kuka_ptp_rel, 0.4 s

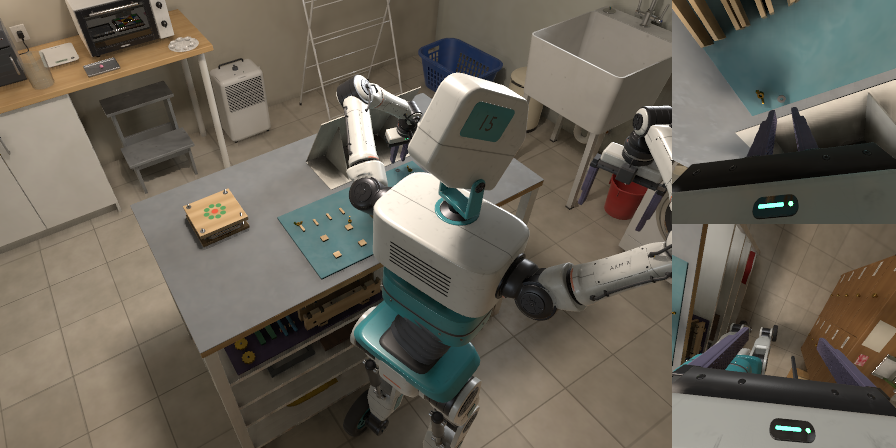R joints -15 138 46 100 140 -98 41, 359 -254 1239, 0 0 -100, 0 -100 0, 128. L joints -49 136 13 88 -74 48 85, 514 496 923, 15 27 -95, -87 49 0, 28. Torso joints 387. Base. Camera -721 -396 2132, 49 49 -72, 68 -73 -4

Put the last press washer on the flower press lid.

R: PTP_REL {A1 -0.05, A2 0.13, A3 0.05, A4 -0.23, A5 0.06, A6 -0.11, A7 -0.07}
L: PTP_REL {A1 -2.01, A2 -0.98, A3 1.68, A4 -0.19, A5 -2.62, A6 -0.08, A7 0.99}
SET_torso({t1 -0.9})
